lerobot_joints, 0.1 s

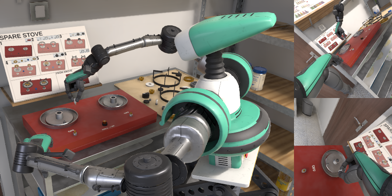R joints 123 12 -106 80 81 -59 56, 614 71 165, 1 0 -100, 95 30 1, 0, tips 17 37 124, 17 56 125, 7 45 63, -10 43 56, -22 42 51. L joints 59 98 -56 99 154 -53 -80, 479 382 121, 23 -32 -92, -52 76 -39, 90, tips 15 6 125, 21 -99 126, 4 -99 125, -12 -100 122, -28 -99 104. Torso joints 179. Base. Camera -115 938 729, 38 -81 -44, -89 -44 5
{"right_j1.pos": 122.7, "right_j2.pos": 12.3, "right_j3.pos": -105.6, "right_j4.pos": 79.8, "right_j5.pos": 81.1, "right_j6.pos": -59.1, "right_j7.pos": 56.3, "right_grip.pos": 0, "right_thumb_x.pos": 16.8, "right_thumb_y.pos": 37.5, "right_thumb_z.pos": 123.8, "right_index_x.pos": 17.2, "right_index_y.pos": 56.1, "right_index_z.pos": 125.4, "right_middle_x.pos": 6.5, "right_middle_y.pos": 44.9, "right_middle_z.pos": 63.1, "right_ring_x.pos": -10.0, "right_ring_y.pos": 42.8, "right_ring_z.pos": 56.0, "right_little_x.pos": -21.8, "right_little_y.pos": 42.0, "right_little_z.pos": 50.8, "left_j1.pos": 58.7, "left_j2.pos": 98.4, "left_j3.pos": -56.3, "left_j4.pos": 99.1, "left_j5.pos": 154.3, "left_j6.pos": -53.0, "left_j7.pos": -80.0, "left_grip.pos": 94, "left_thumb_x.pos": 15.4, "left_thumb_y.pos": 5.7, "left_thumb_z.pos": 124.8, "left_index_x.pos": 21.0, "left_index_y.pos": -99.5, "left_index_z.pos": 125.7, "left_middle_x.pos": 4.1, "left_middle_y.pos": -98.8, "left_middle_z.pos": 125.2, "left_ring_x.pos": -12.4, "left_ring_y.pos": -99.9, "left_ring_z.pos": 121.6, "left_little_x.pos": -28.0, "left_little_y.pos": -99.3, "left_little_z.pos": 104.4, "t1.pos": 178.6, "forward.pos": 0.0, "left.pos": 0.0, "turn_left.pos": 0.0}

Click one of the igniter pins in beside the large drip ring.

{"right_j1.pos": 120.3, "right_j2.pos": 4.0, "right_j3.pos": -106.3, "right_j4.pos": 70.1, "right_j5.pos": 81.3, "right_j6.pos": -57.7, "right_j7.pos": 55.6, "right_grip.pos": 0, "right_thumb_x.pos": 17.9, "right_thumb_y.pos": 51.3, "right_thumb_z.pos": 118.8, "right_index_x.pos": 18.4, "right_index_y.pos": 41.9, "right_index_z.pos": 119.6, "right_middle_x.pos": 6.5, "right_middle_y.pos": 44.8, "right_middle_z.pos": 63.6, "right_ring_x.pos": -10.1, "right_ring_y.pos": 43.1, "right_ring_z.pos": 56.0, "right_little_x.pos": -21.2, "right_little_y.pos": 41.6, "right_little_z.pos": 51.2, "left_j1.pos": 58.8, "left_j2.pos": 98.5, "left_j3.pos": -56.2, "left_j4.pos": 99.2, "left_j5.pos": 154.3, "left_j6.pos": -53.0, "left_j7.pos": -80.0, "left_grip.pos": 94, "left_thumb_x.pos": 15.4, "left_thumb_y.pos": 5.9, "left_thumb_z.pos": 124.9, "left_index_x.pos": 21.0, "left_index_y.pos": -99.6, "left_index_z.pos": 125.6, "left_middle_x.pos": 4.1, "left_middle_y.pos": -99.0, "left_middle_z.pos": 125.2, "left_ring_x.pos": -12.4, "left_ring_y.pos": -99.7, "left_ring_z.pos": 121.6, "left_little_x.pos": -28.1, "left_little_y.pos": -99.9, "left_little_z.pos": 104.7, "t1.pos": 177.9, "forward.pos": 0.0, "left.pos": 0.0, "turn_left.pos": 0.0}
